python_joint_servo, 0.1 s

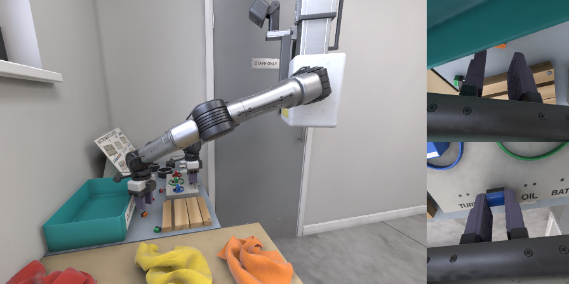R joints 64 -9 -95 55 69 -76 -138, 513 134 905, 0 -1 -100, 43 -90 0, 19. L joints 73 38 -103 55 92 -63 10, 622 383 907, 0 0 -100, -13 -99 0, 29. Torso joints 471. Base. Camera 219 973 1292, 21 -95 -22, -98 -22 -1
right.servo_j([1.124, -0.161, -1.651, 0.957, 1.204, -1.326, -2.402])
right.gripper.move(0.019)
left.servo_j([1.268, 0.663, -1.801, 0.955, 1.610, -1.097, 0.178])
left.gripper.move(0.029)
torso.move(0.471)
base.move(0.000, 0.000, 0.000)

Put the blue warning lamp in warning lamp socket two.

right.servo_j([1.114, -0.163, -1.655, 0.946, 1.198, -1.316, -2.406])
right.gripper.move(0.000)
left.servo_j([1.268, 0.664, -1.801, 0.958, 1.610, -1.097, 0.179])
